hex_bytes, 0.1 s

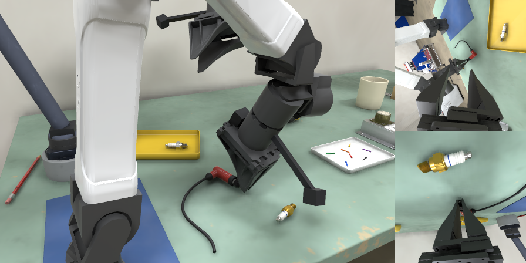R 91 306 433, -32 88 36, -74 1 -67, 8. L 0 111 604, -6 68 -73, 32 71 63, 44. Camera 1124, 0 41 91, 100 0 0

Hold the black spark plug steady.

800800800800800800F1A80080080080080080069C
